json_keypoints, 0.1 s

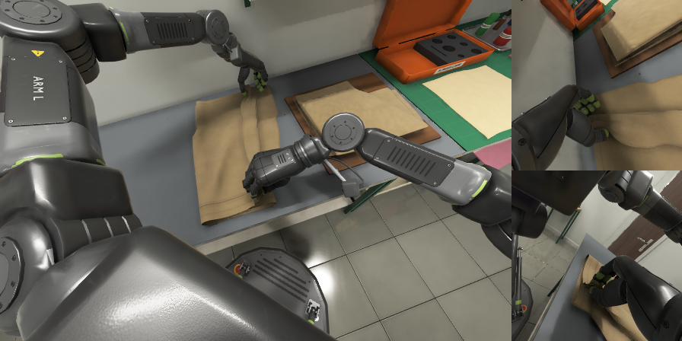R 283 144 36, -27 30 -91, -62 67 41, 0, tips 16 42 123, 21 57 126, 4 56 126, -13 50 122, -28 51 109. L 610 338 35, -7 5 -100, -83 55 9, 46, tips 15 -16 124, 21 -78 125, 4 -78 126, -13 -78 122, -28 -80 109. Base. Head 29 52. Camera 147 39 452, 39 29 -87, 47 -88 -9
{"right": {"points": [316.0, 107.7, 146.1, 289.3, 137.1, 32.4, 277.0, 150.5, 40.5], "thumb": [16.1, 41.8, 122.8], "index": [21.2, 57.2, 126.1], "middle": [4.0, 56.2, 125.8], "ring": [-12.7, 50.1, 122.1], "little": [-28.1, 51.4, 109.3]}, "left": {"points": [619.3, 332.2, 154.5, 582.9, 356.4, 37.9, 637.9, 319.9, 32.0], "thumb": [14.9, -16.4, 124.4], "index": [20.7, -77.6, 125.3], "middle": [3.8, -77.7, 125.6], "ring": [-13.0, -78.1, 121.5], "little": [-27.6, -80.2, 109.3]}, "base": [0.0, 0.0, 0.000], "head": [0.498, 0.902]}

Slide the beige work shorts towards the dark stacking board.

{"right": {"points": [316.2, 107.4, 146.1, 289.5, 136.8, 32.4, 277.1, 150.2, 40.6], "thumb": [17.1, 57.6, 115.8], "index": [20.1, 43.0, 120.6], "middle": [4.5, 49.9, 122.7], "ring": [-12.6, 50.5, 121.9], "little": [-28.0, 51.4, 109.3]}, "left": {"points": [620.7, 330.8, 155.0, 583.5, 355.9, 38.2, 642.5, 316.7, 32.6], "thumb": [14.9, -14.4, 124.4], "index": [20.7, -78.6, 125.3], "middle": [3.8, -78.7, 125.6], "ring": [-13.0, -80.1, 121.5], "little": [-27.6, -81.2, 109.3]}, "base": [0.1, -0.1, 0.000]}
